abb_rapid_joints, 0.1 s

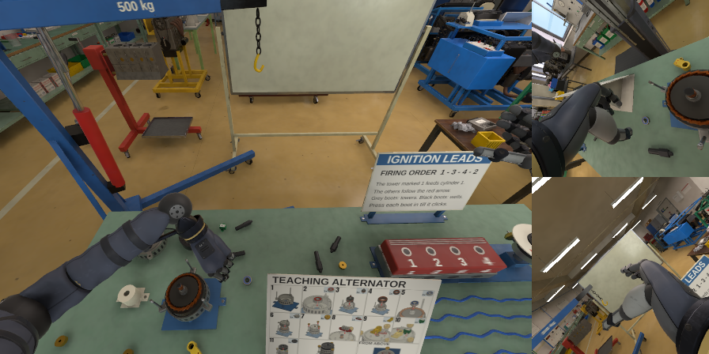R joints -18 31 54 138 70 -37 69, 419 -407 1401, 77 63 6, 60 -76 25, 96, tips 15 -12 123, 21 106 124, 4 106 125, -13 107 122, -28 104 102. L joints 30 40 -49 110 83 -89 -100, 367 117 1004, 20 -18 -96, 84 54 7, 31, tips 15 -15 124, 15 -78 125, 6 -44 74, -10 -40 66, -22 -39 60. Torso joints 891. Base. Camera 131 -3 1603, 70 -2 -72, -3 -100 0
T_ROB_R: MoveAbsJ [-17.8,30.8,53.5,137.5,70.4,-37.4,68.9], vmax, fine, tool0;
T_ROB_R: g_MoveTo 96.0;
T_ROB_R: Set_thumb [14.9,-12.0,123.1];
T_ROB_R: Set_index [21.1,105.6,124.2];
T_ROB_R: Set_middle [3.9,106.3,125.3];
T_ROB_R: Set_ring [-12.6,106.7,121.6];
T_ROB_R: Set_little [-28.2,104.4,102.2];
T_ROB_L: MoveAbsJ [30.3,39.6,-48.6,109.6,83.4,-89.1,-100.2], vmax, fine, tool0;
T_ROB_L: g_MoveTo 31.4;
T_ROB_L: Set_thumb [14.6,-14.5,124.4];
T_ROB_L: Set_index [15.4,-78.1,125.5];
T_ROB_L: Set_middle [6.1,-43.7,74.3];
T_ROB_L: Set_ring [-9.9,-40.2,66.4];
T_ROB_L: Set_little [-21.6,-38.7,60.0];
Set_torso [890.8];
Set_base [0.0,0.0,0.0];

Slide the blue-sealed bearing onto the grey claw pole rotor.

T_ROB_R: MoveAbsJ [-17.8,30.8,53.6,137.5,70.5,-37.4,68.8], vmax, fine, tool0;
T_ROB_L: MoveAbsJ [32.5,34.2,-52.5,102.3,82.3,-91.1,-109.7], vmax, fine, tool0;
T_ROB_L: g_MoveTo 31.8;
T_ROB_L: Set_thumb [14.5,-14.3,124.4];
T_ROB_L: Set_index [15.4,-78.3,125.5];
T_ROB_L: Set_middle [6.1,-43.6,74.3];
T_ROB_L: Set_ring [-10.3,-40.3,66.2];
T_ROB_L: Set_little [-21.1,-38.5,59.4];
